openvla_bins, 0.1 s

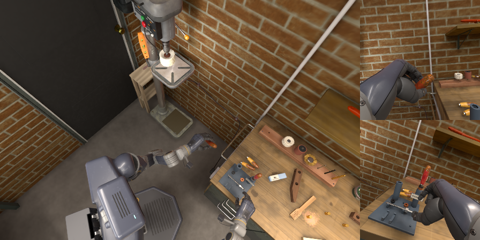R 327 409 1104, 10 -21 97, 63 -74 -23, 20, tips 15 21 125, 15 69 125, 6 44 74, -10 40 66, -22 39 60. L 169 128 1118, 81 14 56, -33 91 24, 17, tips 14 -30 124, 20 -61 126, 3 -61 126, -14 -60 121, -28 -56 109. Base. Camera 1295, -1 -43 -90

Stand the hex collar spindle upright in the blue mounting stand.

134 127 141 132 128 124 29 128 129 128 128 128 128 128 128 128 128 128 128 128 128 128 128 132 130 117 136 123 5 128 128 128 128 128 128 128 128 128 128 128 128 128 128 128 128 128 128
